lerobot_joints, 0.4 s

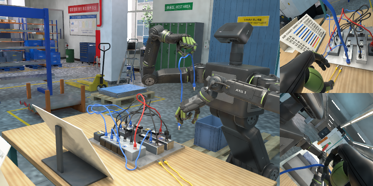R joints 82 26 -28 104 130 -80 -29, 302 -22 523, -9 60 -79, -45 69 57, 0, tips 17 37 107, 20 51 108, 6 45 63, -10 43 56, -22 42 51. L joints 88 55 -80 131 78 -61 49, 378 79 241, -15 -21 -97, -82 57 0, 36, tips 15 -21 124, 24 -72 126, 6 -72 125, -10 -40 66, -22 -39 59. Torso joints 455. Base. Camera 1087 925 612, -47 -85 -23, -88 47 3
{"right_j1.pos": 82.1, "right_j2.pos": 26.0, "right_j3.pos": -27.9, "right_j4.pos": 104.1, "right_j5.pos": 130.3, "right_j6.pos": -79.6, "right_j7.pos": -28.7, "right_grip.pos": 0, "right_thumb_x.pos": 17.5, "right_thumb_y.pos": 36.8, "right_thumb_z.pos": 107.1, "right_index_x.pos": 19.6, "right_index_y.pos": 51.3, "right_index_z.pos": 108.5, "right_middle_x.pos": 6.5, "right_middle_y.pos": 44.8, "right_middle_z.pos": 62.7, "right_ring_x.pos": -10.0, "right_ring_y.pos": 43.3, "right_ring_z.pos": 55.7, "right_little_x.pos": -21.9, "right_little_y.pos": 42.2, "right_little_z.pos": 50.5, "left_j1.pos": 87.6, "left_j2.pos": 55.2, "left_j3.pos": -79.7, "left_j4.pos": 131.2, "left_j5.pos": 78.2, "left_j6.pos": -60.8, "left_j7.pos": 49.4, "left_grip.pos": 37, "left_thumb_x.pos": 15.0, "left_thumb_y.pos": -21.4, "left_thumb_z.pos": 124.2, "left_index_x.pos": 23.9, "left_index_y.pos": -72.0, "left_index_z.pos": 125.5, "left_middle_x.pos": 6.0, "left_middle_y.pos": -71.8, "left_middle_z.pos": 125.1, "left_ring_x.pos": -9.5, "left_ring_y.pos": -40.1, "left_ring_z.pos": 65.7, "left_little_x.pos": -21.6, "left_little_y.pos": -39.5, "left_little_z.pos": 59.1, "t1.pos": 455.1, "forward.pos": 0.0, "left.pos": 0.0, "turn_left.pos": 0.0}

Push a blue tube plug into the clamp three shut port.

{"right_j1.pos": 82.1, "right_j2.pos": 26.0, "right_j3.pos": -28.0, "right_j4.pos": 104.1, "right_j5.pos": 130.2, "right_j6.pos": -79.6, "right_j7.pos": -28.7, "right_grip.pos": 1, "right_thumb_x.pos": 18.4, "right_thumb_y.pos": 44.5, "right_thumb_z.pos": 103.1, "right_index_x.pos": 20.4, "right_index_y.pos": 44.4, "right_index_z.pos": 103.6, "right_middle_x.pos": 6.5, "right_middle_y.pos": 44.5, "right_middle_z.pos": 63.4, "right_ring_x.pos": -10.2, "right_ring_y.pos": 43.5, "right_ring_z.pos": 55.6, "right_little_x.pos": -21.2, "right_little_y.pos": 41.3, "right_little_z.pos": 51.2, "left_j1.pos": 87.6, "left_j2.pos": 55.2, "left_j3.pos": -79.7, "left_j4.pos": 131.2, "left_j5.pos": 78.2, "left_j6.pos": -60.8, "left_j7.pos": 49.4, "left_grip.pos": 37, "left_thumb_x.pos": 15.2, "left_thumb_y.pos": -21.5, "left_thumb_z.pos": 124.2, "left_index_x.pos": 23.9, "left_index_y.pos": -72.0, "left_index_z.pos": 125.5, "left_middle_x.pos": 6.0, "left_middle_y.pos": -71.8, "left_middle_z.pos": 124.8, "left_ring_x.pos": -9.5, "left_ring_y.pos": -40.1, "left_ring_z.pos": 65.9, "left_little_x.pos": -21.5, "left_little_y.pos": -39.5, "left_little_z.pos": 59.1, "t1.pos": 455.1, "forward.pos": -0.1, "left.pos": -0.1, "turn_left.pos": 0.0}
